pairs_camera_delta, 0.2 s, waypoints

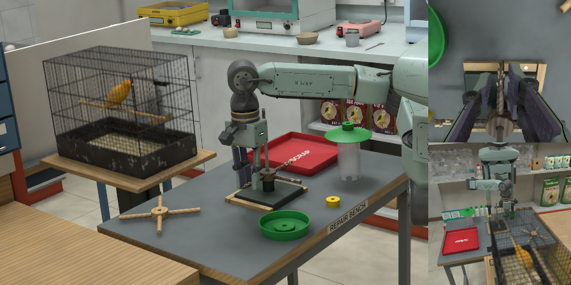R 82 87 1643, 8 94 33, -75 -16 64, 22. Base. Camera 701, -9 -94 -33

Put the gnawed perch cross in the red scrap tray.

position x=+0 y=+0 z=+0 rotation rx=+0.0 ry=+0.0 rz=+0.0 grip=-22 | base forward=+0 left=+0 turn_left=+0.0
